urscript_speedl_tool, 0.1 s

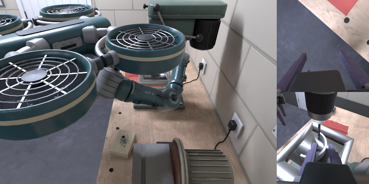R 112 488 914, -34 57 75, 91 0 41, 27. L -219 636 1051, 0 100 0, 69 0 -72, 80. Camera 739, 0 59 81, 100 0 0

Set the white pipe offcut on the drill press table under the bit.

speedl(in_tool([0.016, -0.013, -0.137, 0.08, -0.01, -0.06]), a=5) # right
rq_move(169) # right
speedl(in_tool([0.000, 0.000, 0.000, 0.00, 0.00, 0.00]), a=5) # left
rq_move(0) # left
